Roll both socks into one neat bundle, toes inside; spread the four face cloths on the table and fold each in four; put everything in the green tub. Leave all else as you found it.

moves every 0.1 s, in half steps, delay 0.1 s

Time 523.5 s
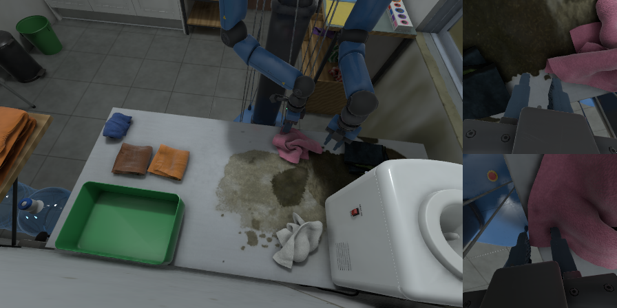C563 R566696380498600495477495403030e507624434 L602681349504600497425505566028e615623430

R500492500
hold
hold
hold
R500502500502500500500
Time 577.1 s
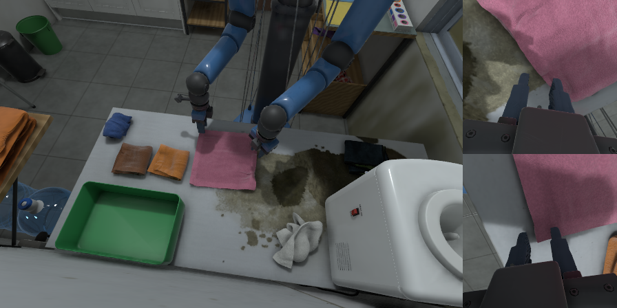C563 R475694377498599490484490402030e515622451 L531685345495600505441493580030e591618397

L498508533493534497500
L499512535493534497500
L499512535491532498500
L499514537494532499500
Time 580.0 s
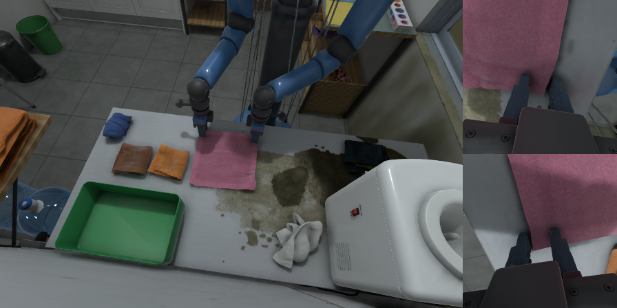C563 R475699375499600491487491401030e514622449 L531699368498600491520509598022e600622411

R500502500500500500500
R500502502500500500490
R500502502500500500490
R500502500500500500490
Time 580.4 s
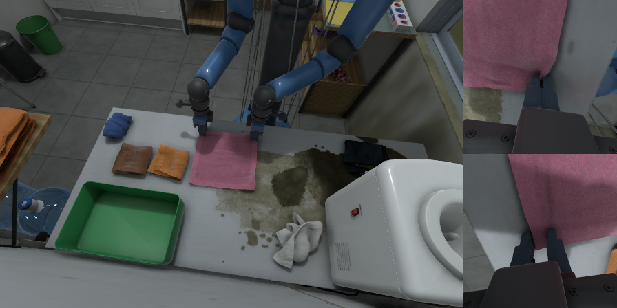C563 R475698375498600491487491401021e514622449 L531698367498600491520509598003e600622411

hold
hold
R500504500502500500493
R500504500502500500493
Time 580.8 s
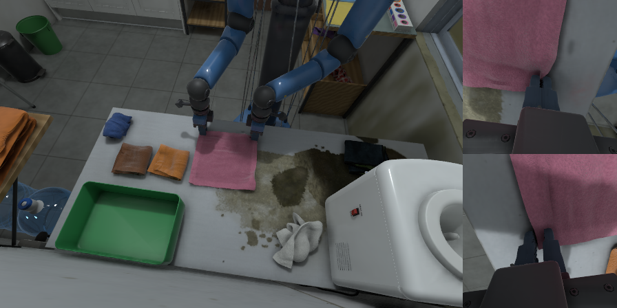C563 R475698375498600491487491401010e514622449 L531698368498600491520509598003e600622411

R500504500500500500495
hold
hold
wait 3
R500498498 L502496500502498498500
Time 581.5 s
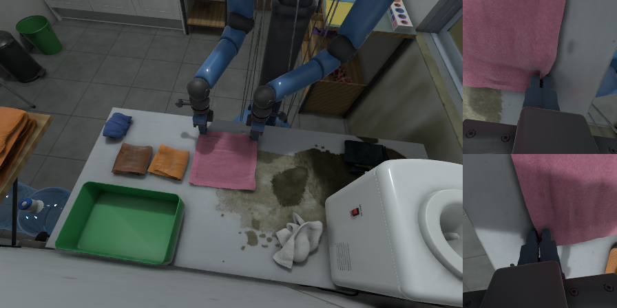C563 R475698375498600491487491401007e514622449 L531698368498600491520509597003e600622411

R499488494502502500500 L501488496500496498500
R498476490 L498474488498494500500
R498468488500502500500 L497464486498494500500
R500468488 L500468490498494500500
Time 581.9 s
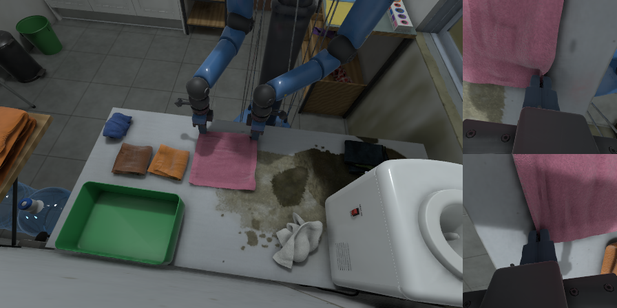C563 R475695374499600492487492401003e513622449 L531695366498600490518510598003e600623411

R500476492500502500500 L501478494
R500488498 L501488496
R500496498 L500496498
hold
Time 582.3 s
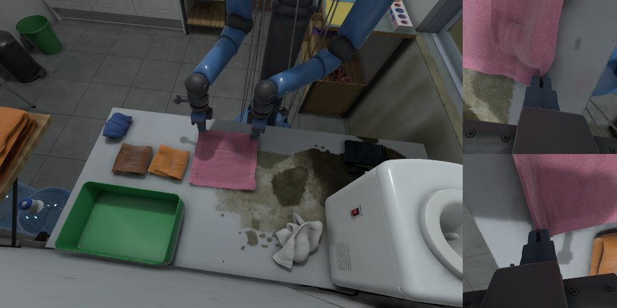C563 R475690373498600491485491401003e513622448 L531690365498599490515511598003e600623411

R500500500
hold
R500498500 L500498500
R498490490 L498490490
R498480478 L498480478498498500500
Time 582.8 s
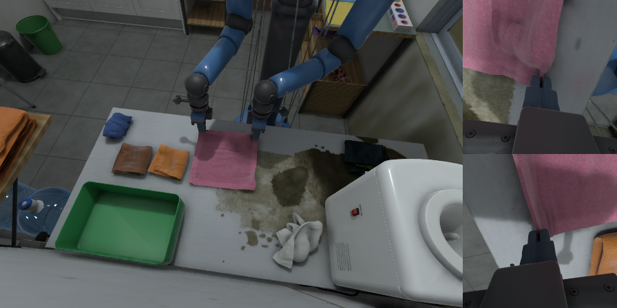C563 R475690372498600491485491401003e513622448 L531690365498599490515511598003e600623411

R495470464498500500500 L495468464
R493462454 L495462456498500500500
R493456453 L494458450496500501500
R494456450 L494456450496500499500
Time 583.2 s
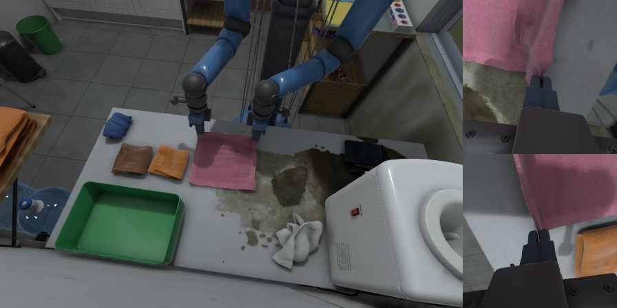C563 R474684365498600491485490402003e510623443 L530684358498599488515512598003e598622408

R494460448498500500500 L494458450496500499500
R493466446 L493464446496500501500
R493478442498500500500 L492478440494500501500
R492490438 L492492438494498499500
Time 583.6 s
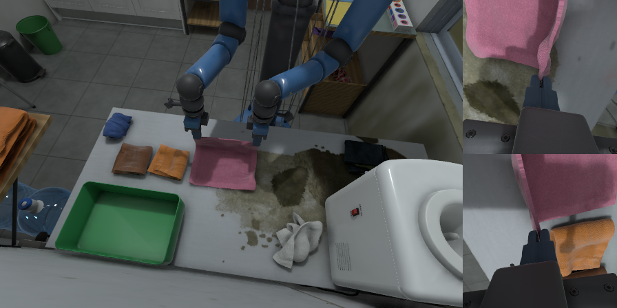C563 R473675354498599490485490402003e505624433 L528675346498599486515515598003e593620403

R491500436498500498500 L491500436492498502500
R491506436496500499500 L491506434492500502500
R492514440 L492514440494500501500
R493524446 L493522444494500501500
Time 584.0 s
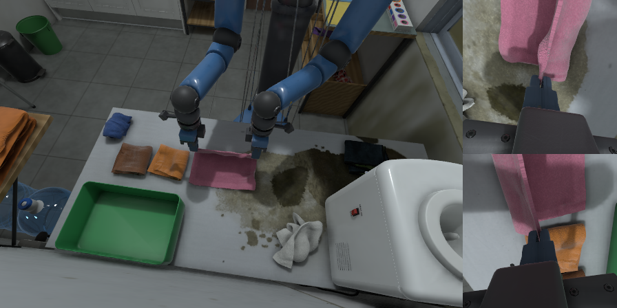C563 R471674340498599488485488402003e501622421 L526675332497598481514519597003e588617396

R493532453498498500500 L495532452494500501500
R494538458 L496538460494500501500
R495538464498500500500 L497540466
R496538470 L498540468496500501500
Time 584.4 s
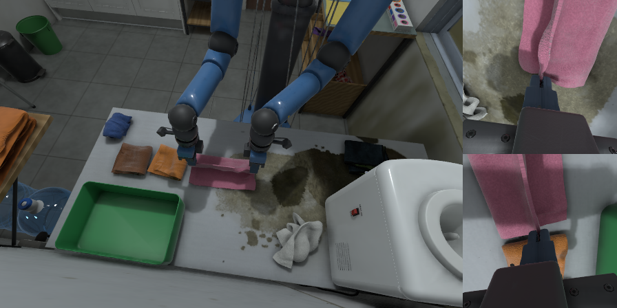C563 R469681329498599487486487402003e498620412 L525681321497597478514523596003e584614390

R498536478498500500500 L497536474
R497532482 L497532484
R498524488 L498524490
R499516494 L499516494
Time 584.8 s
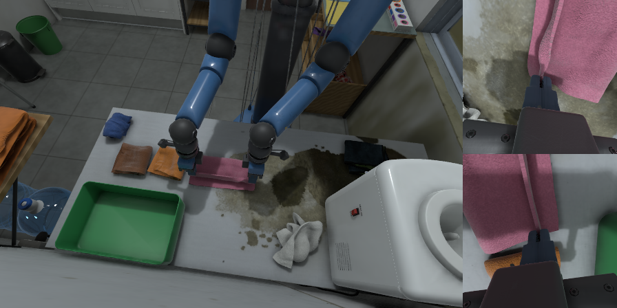C563 R468690324498599487486487402003e496618406 L524690316497597476514524596003e580611385

R500510498 L502508498
hold
R500498500
hold
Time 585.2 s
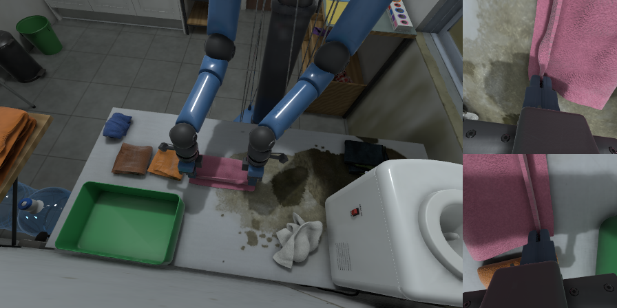C563 R468692323498599486486486402003e495618404 L524692315496597476514524596003e579610383

hold
R500504500500500502531 L500504498500500500529
R500508498 L500508498
R499508494 L499508494
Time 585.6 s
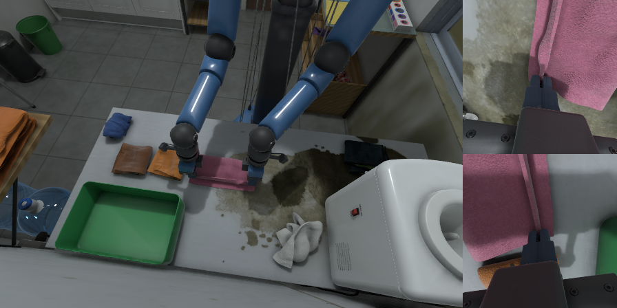C563 R468693323498599487486486402005e495618404 L524693315496597476514524596003e579610383

R498504490 L498504490
R500498488 L500498488
R500492490 L500492488
R498486492 L498486490
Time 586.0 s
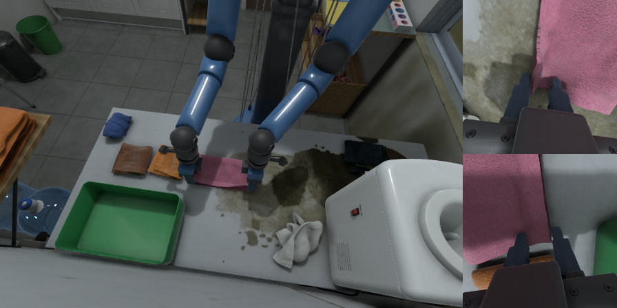C563 R468693320497599487486486402034e495617402 L524693312496597476514524596032e578608381

R498482492 L499482494
R499472496 L500474498
R500466500 L500468500
R500478502 L500476500
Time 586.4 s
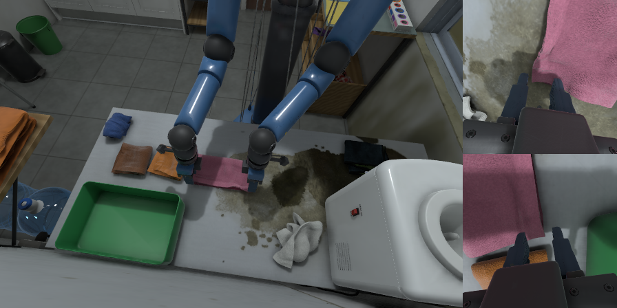C563 R468687319497599486486486402034e495617402 L524688311496597476514524596032e578609381

L500492502
hold
hold
R506498501500508498504 L515492503500500500497
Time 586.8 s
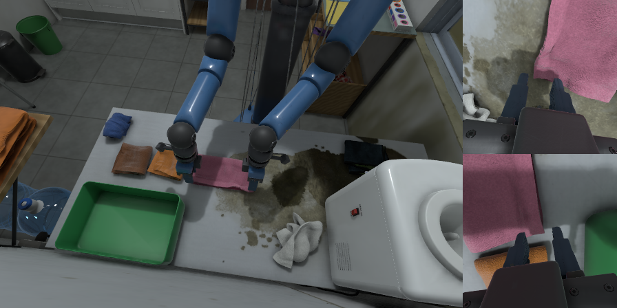C563 R468687319497599487486486402034e495617402 L524687311496597476514524596032e579609382

R515494503500516498500 L532482508500500500497
R524492506501524496500 L554472516500502500500
R530490506501530496500 L569464519
R530490506501534496500 L574464524500502500500
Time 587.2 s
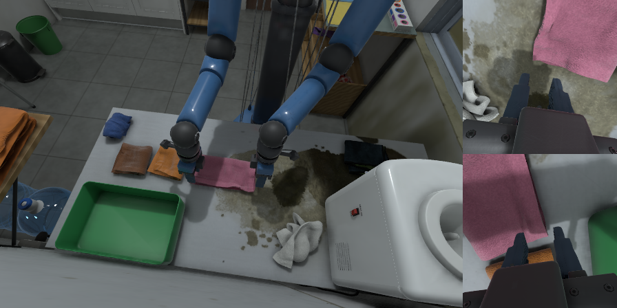C563 R471685320498599487472487405038e496617403 L532682313496597476515524596029e585613386

R530490506501534496500 L573468526
R530490506501534496500 L573472530502502498500
R530490506501534496500 L574474532
R536492505501534494500 L572474535502500500500
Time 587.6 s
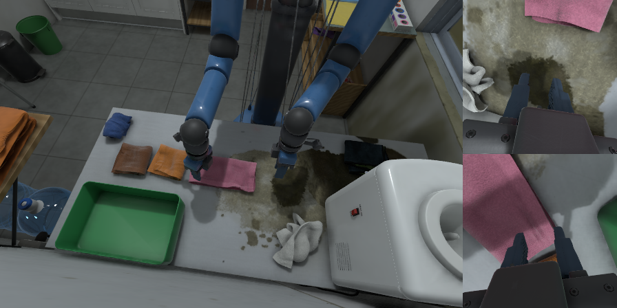C563 R479683321498599489445489417038e499618406 L550674320496597477516524596029e599621399

R540494504501534494500 L572476535
R540496504502534498500 L574476534502498498500
R535498503502534500500 L572476535504500497500
R537500503502536500500 L572476535
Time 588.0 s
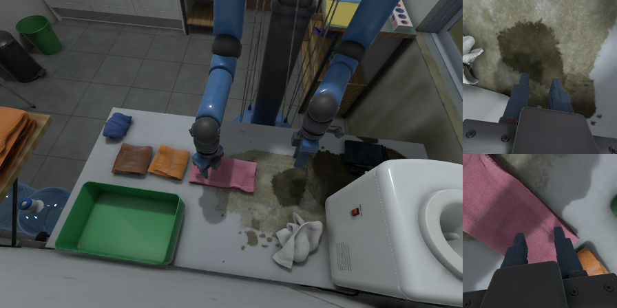C563 R487682322497599490425491434038e501619407 L566669328496597478516522596029e608623410

R539502502502536502500 L570476533502500500500
R542502504502534502500 L556480528
R544502504502534502500 L538486519
R543504502502534502500 L520494510
